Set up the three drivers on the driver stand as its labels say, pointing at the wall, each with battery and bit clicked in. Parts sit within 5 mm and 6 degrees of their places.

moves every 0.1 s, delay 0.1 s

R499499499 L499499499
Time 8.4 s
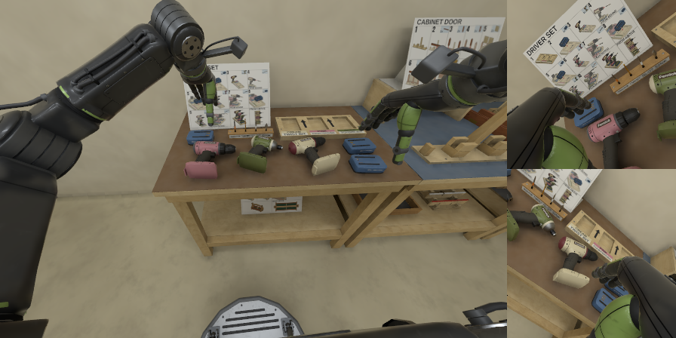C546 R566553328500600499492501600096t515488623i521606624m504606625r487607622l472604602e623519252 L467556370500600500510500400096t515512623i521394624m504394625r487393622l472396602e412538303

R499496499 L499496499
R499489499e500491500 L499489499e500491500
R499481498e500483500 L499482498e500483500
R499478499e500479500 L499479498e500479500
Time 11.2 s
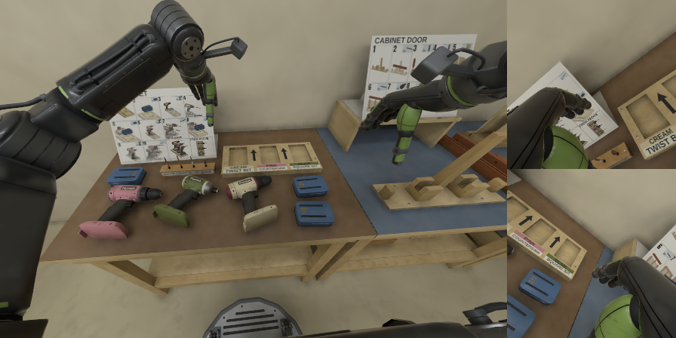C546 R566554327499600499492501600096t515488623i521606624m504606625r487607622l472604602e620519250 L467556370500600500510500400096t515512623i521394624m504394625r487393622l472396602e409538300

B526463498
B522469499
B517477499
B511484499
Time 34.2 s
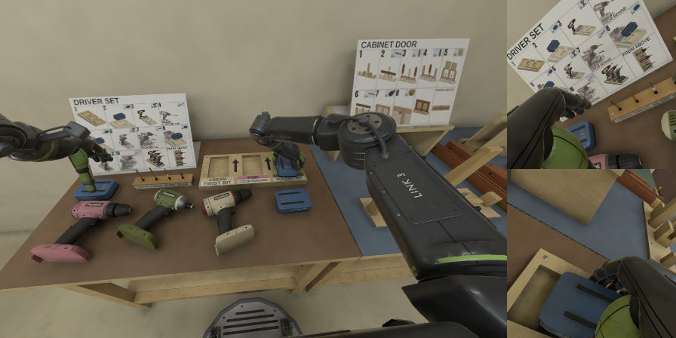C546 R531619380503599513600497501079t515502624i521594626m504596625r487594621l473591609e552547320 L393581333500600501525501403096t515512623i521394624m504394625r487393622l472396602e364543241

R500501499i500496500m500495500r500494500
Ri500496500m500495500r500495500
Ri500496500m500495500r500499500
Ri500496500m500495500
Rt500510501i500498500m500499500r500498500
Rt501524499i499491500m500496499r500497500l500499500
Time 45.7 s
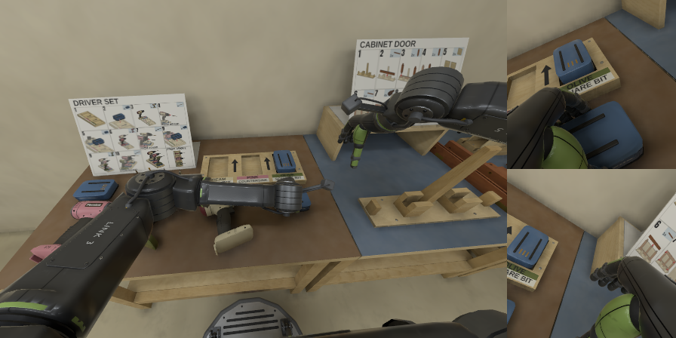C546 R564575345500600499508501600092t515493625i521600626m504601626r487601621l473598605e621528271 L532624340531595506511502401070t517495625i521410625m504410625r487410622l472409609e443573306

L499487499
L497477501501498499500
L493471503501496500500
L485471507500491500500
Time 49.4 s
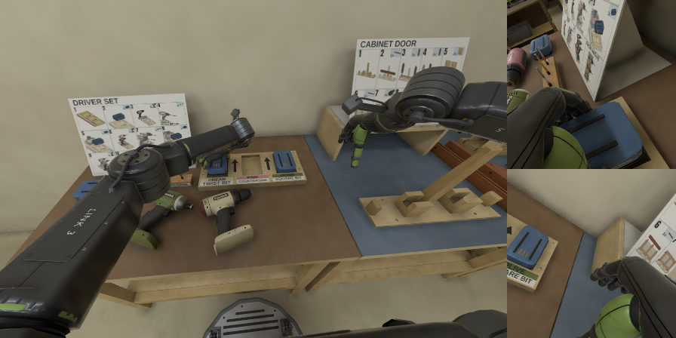C546 R564575345500600499508501600092t515493625i521600626m504601626r487601621l473598605e621528271 L460616383497595532600501508070t515495624i521410625m504410625r488410622l472408608e441561309

L500507498
L499505498
L499502499
L499502499t503461493
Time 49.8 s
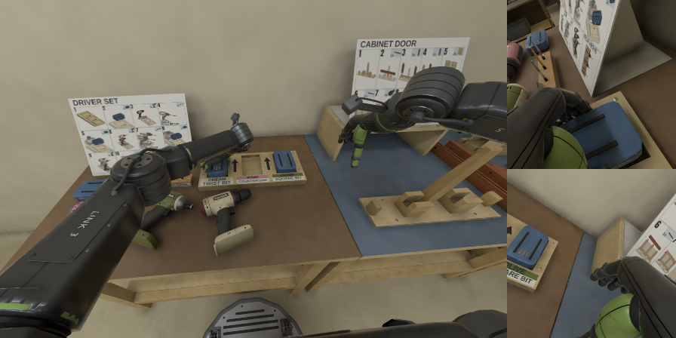C546 R564575345500600499508501600092t515493625i521600626m504601626r487601621l473598605e621528271 L460619383498594533600500508070t515495624i521410625m504410625r488410621l472408608e442563308

hold
hold
L499498499500500500500
hold
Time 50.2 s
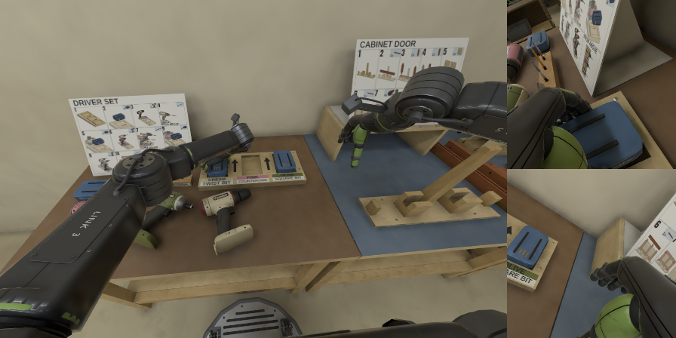C546 R564575345500600499508501600092t515493625i521600626m504601626r487601621l473598605e621528271 L460619383497595532600501508070t516495625i521410625m504410625r488410621l472408608e442563309

hold
hold
L499497498500500500500
hold
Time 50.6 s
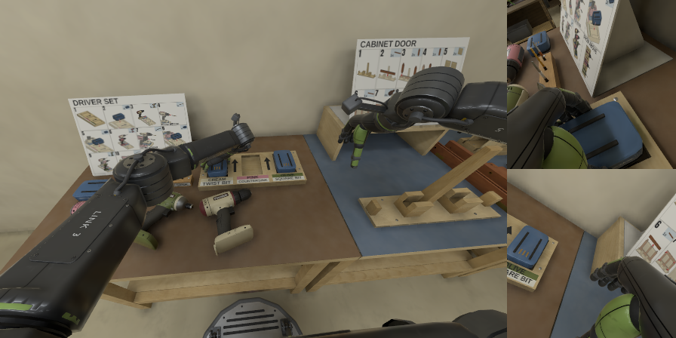C546 R564575345500600499508501600092t515493625i521600626m504601626r487601621l473598605e621528271 L460619383496595532600501508070t516495625i521410625m504410625r488410621l472408608e442563308

hold
hold
L499499499t500472497i499515500m500507500r500504500
Lt500492500i500504500m500502500r500501500
Lt500501500i500499500m500499500r500499500l500499500
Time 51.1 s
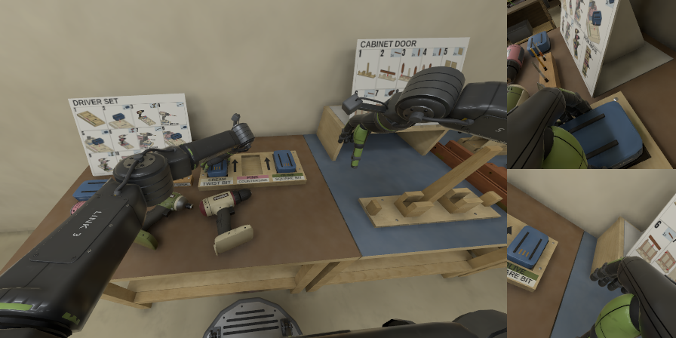C546 R564575345500600499508501600092t515493625i521600626m504601626r487601621l473598605e621528271 L460619383496595532600501508071t516495625i521410625m504409625r488410621l472408608e443563308

Lt500503500i500497500m500497500r500496500l500497499
Lt500505500i500495500m500494500r500494500l500495498
Lt500512499i500489500m500489500r500489500l500493497
Lt499509500i500493500m500494500r500494500
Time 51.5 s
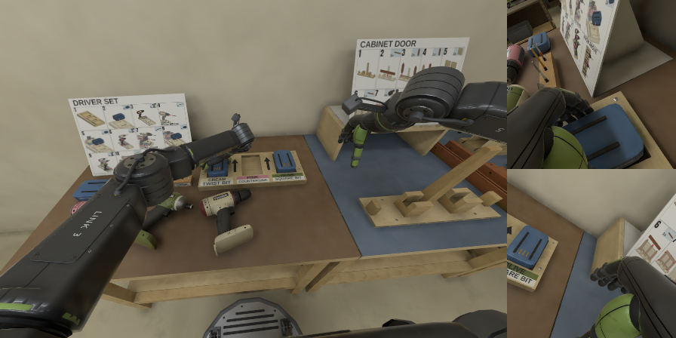C546 R564575345500600499508501600092t515493625i521600626m504601626r487601621l473598605e621528271 L460619383496595532600501508080t516500624i521405625m504405626r488405621l472405607e443563309

Lt499504500i500498500m500498500
Li500503500r500501500
Lt500497500
hold
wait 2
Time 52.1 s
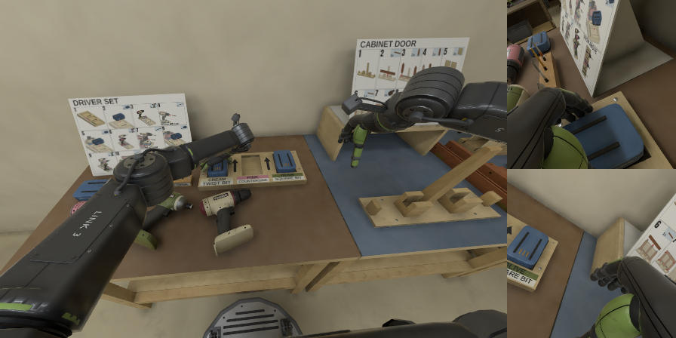C546 R564575345500600499508501600092t515493625i521600626m504601626r487601621l473598605e621528271 L460619383496595532600501508089t515505624i521402625m504401626r488401621l472401605e443563309

L499494499501500499500
L499487499501500498500
L499476499
L500468499
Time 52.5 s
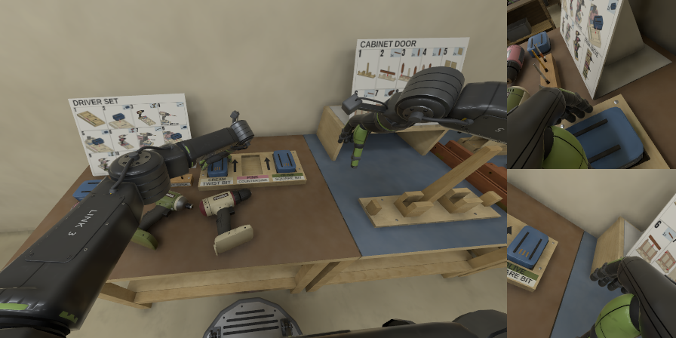C546 R564575345500600499508501600092t515493625i521600626m504601626r487601621l473598605e621528271 L460616383498594533600500508089t515505624i521402625m504401626r488401621l472401605e441561309

L500471499
L499480498
L499489499
hold
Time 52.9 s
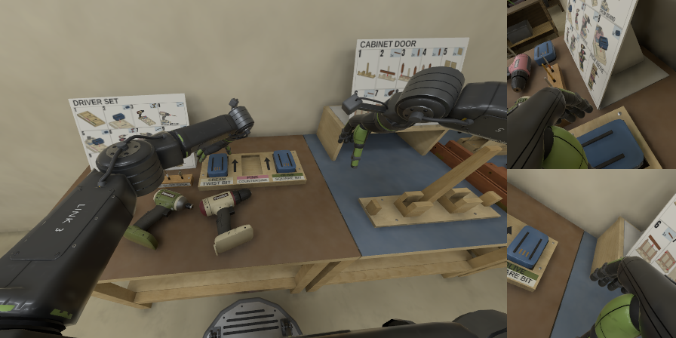C546 R564575345500600499508501600092t515493625i521600626m504601626r487601621l473598605e621528271 L460606383498594533600500508089t515505624i521402625m504401626r488401621l472401605e439555309

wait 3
Li500499500
Lt500504499i500494498m500498499
Lt499514496i500484493m500490496r500494498l500498499
Lt499523490i500475487m500479490r500487495l499490494
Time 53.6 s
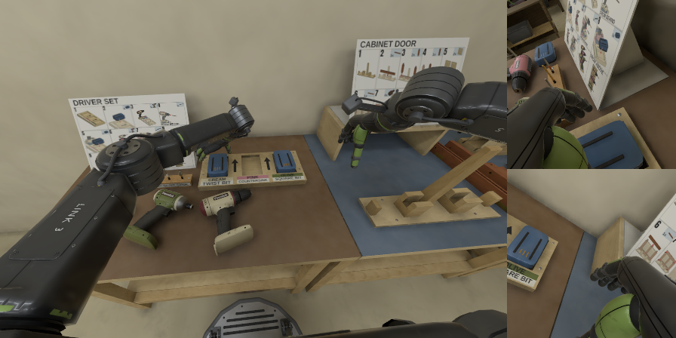C546 R564575345500600499508501600092t515493625i521600626m504601626r487601621l473598605e621528271 L460605383498594533600500508093t515507624i521398624m504400625r488401621l472400605e440555309

Lt501527484i500476485m500477488r500476488l498482487
Lt500519486i500483488m500479487r500475486l498481484
Lt499509491i500492493m500487491l498484484
Lt500503496r500491493
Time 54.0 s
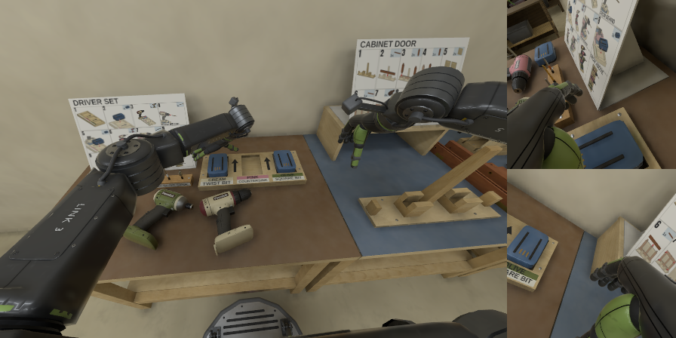C546 R564575345500600499508501600092t515493625i521600626m504601626r487601621l473598605e621528271 L460605383498594533600500508096t515535608i521372609m504374611r488375609l470383592e440555309

Lm500498498
L498498498
L493494497
L486489495499500500500
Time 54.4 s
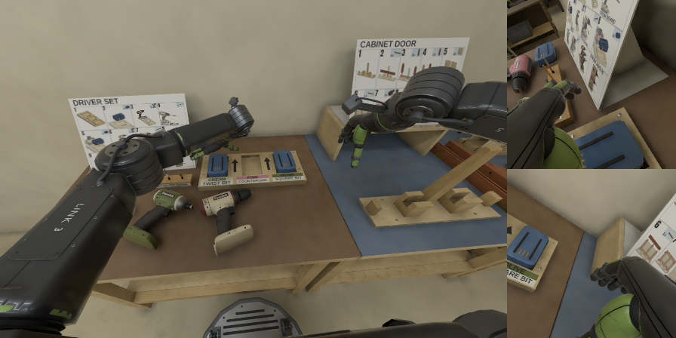C546 R564575345500600499508501600092t515493625i521600626m504601626r487601621l473598605e621528271 L460605383498594533600500508096t515537606i521370607m504370608r488369604l470377586e439555309

L475483493498500500500
L465480490497500500500
L456484488496500500500
Re500500500 L451491486496500500500e459489490
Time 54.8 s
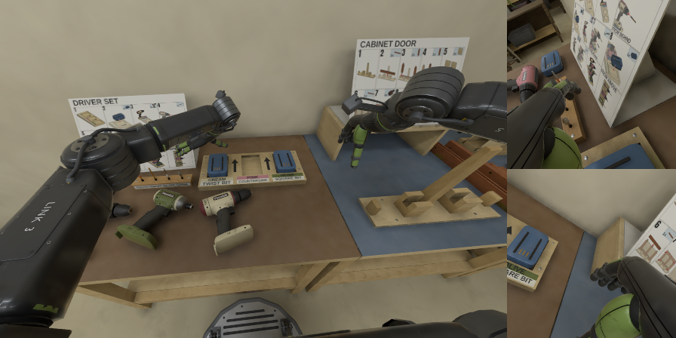C546 R564575345500600499508501600092t515493625i521600626m504601626r487601621l473598605e621528271 L448598380498595530600500508096t515537606i521370607m504370608r488369604l470377586e429551308

L449496486496500500500e459491488
Re499497501 L449498485496500500500e461494486
L449499485496500501500
L449500485495500501500
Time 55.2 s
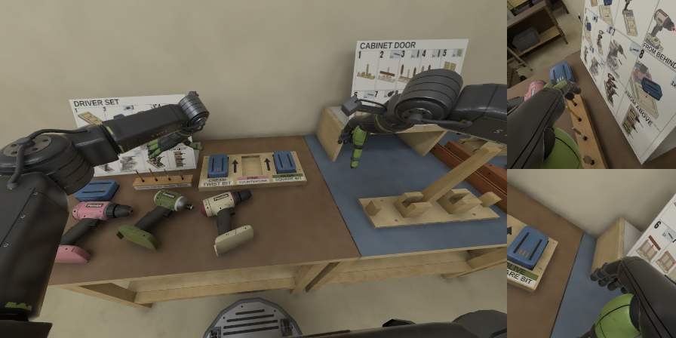C546 R564576345500600499508501600092t515493625i521600626m504601626r487601621l473598605e621528271 L427598374497597524600501507096t515537606i521370607m504370608r488369604l470377586e411548303

L449498486496500500500
L448499486496500500500
L448499486496500500500
L449499486496500500500
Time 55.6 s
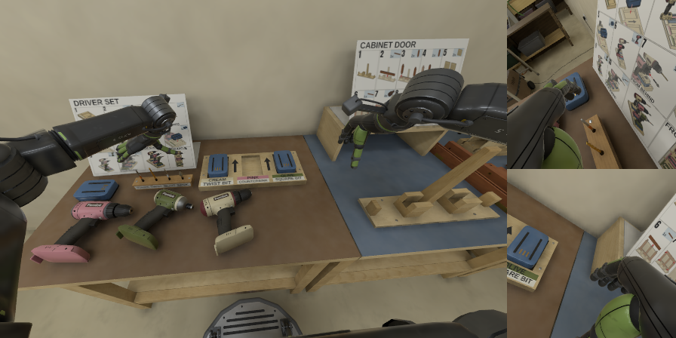C546 R564575345500600499508501600092t515493625i521600626m504601626r487601621l473598605e621528271 L404597368497598518600502507096t515537606i521370607m504370608r488369604l470377586e396547295

L449499486496500500500
L449499485496500500500
L449499485496500501500
L449499486497500501500
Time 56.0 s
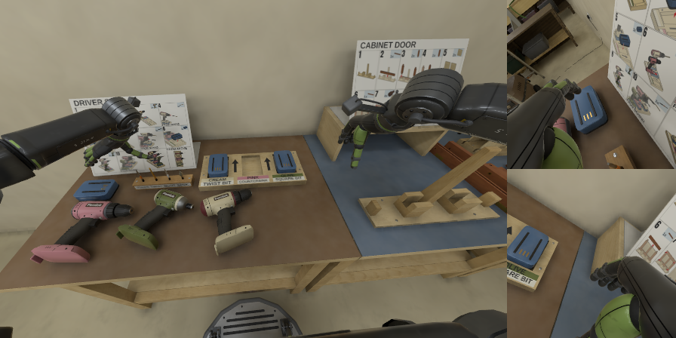C546 R564575345500600499508501600092t515493625i521600626m504601626r487601621l473598605e621528271 L383597362497599512600502507096t515537606i521370607m504370608r488369604l470377586e386546286

L451501486497500500500
L454505487496500500500
L459516489496501501500
L465527490497500501500
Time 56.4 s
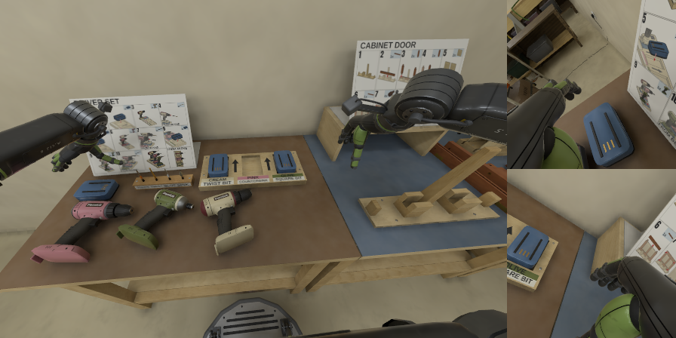C546 R564575346500600499508501600092t515493625i521600626m504601626r487601621l473598605e622528271 L362599356497600506600503506096t515537606i521370607m504370608r488369604l470377586e379547279

L473534492497500501500
L480534494
L489527496499500500500
L495517497
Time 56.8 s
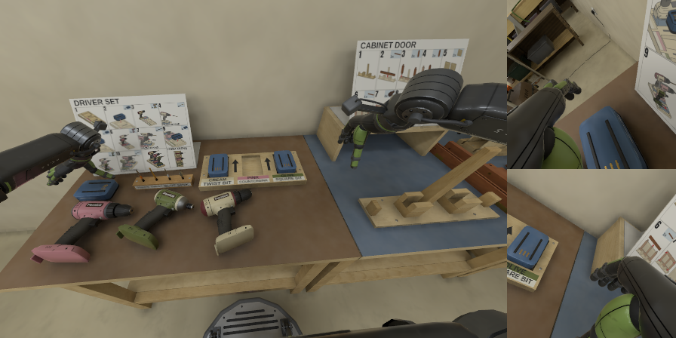C546 R564575346500600499509501600092t515493625i521600626m504601626r487601621l473598605e622528271 L351614353496600502600504505096t515537606i521370607m504370608r488369604l470377586e379552277

L499507499
hold
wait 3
L501498499
L502498499
